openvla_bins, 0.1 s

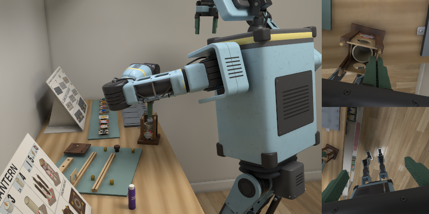R 228 -382 1439, -1 95 32, 80 -18 57, 110. L -51 37 1345, -2 95 32, 10 -32 94, 1. Base. Camera 578, 1 -95 -31

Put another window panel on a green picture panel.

128 128 128 128 128 128 255 128 128 128 126 128 129 38 128 128 128
